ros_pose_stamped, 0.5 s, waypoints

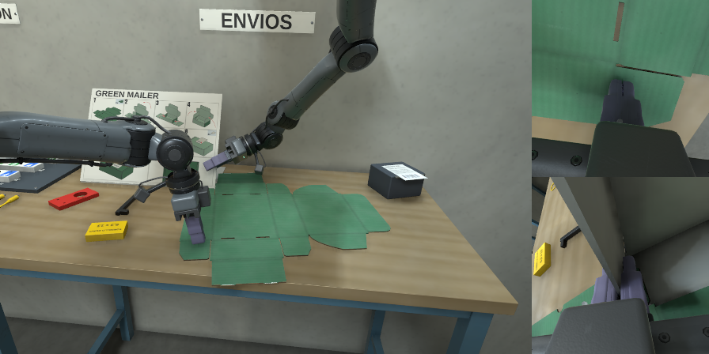R 467 -107 65, 13 89 -43, 79 -36 -50, 7. L 159 -8 17, -4 -16 -99, -96 29 -1, 0. Base. Camera -491 109 435, 85 -36 -38, -38 -92 3
right_pose: {position: {x: 0.4667, y: -0.1074, z: 0.0647}, orientation: {x: -0.774, y: -0.344, z: -0.284, w: 0.450}}
right_gripper: {position: 0.0075}
left_pose: {position: {x: 0.1593, y: -0.0076, z: 0.0171}, orientation: {x: 0.593, y: -0.801, z: 0.053, w: 0.067}}
left_gripper: {position: 0.0000}
base: {forward: 0.0000, left: 0.0000, turn_left: 0.000}

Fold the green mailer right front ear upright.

right_pose: {position: {x: 0.4682, y: -0.1090, z: 0.0656}, orientation: {x: -0.791, y: -0.293, z: -0.316, w: 0.433}}
right_gripper: {position: 0.0003}
left_pose: {position: {x: 0.1589, y: -0.0097, z: 0.0064}, orientation: {x: 0.592, y: -0.800, z: 0.056, w: 0.072}}
left_gripper: {position: 0.0050}
base: {forward: 0.0000, left: 0.0001, turn_left: 0.000}
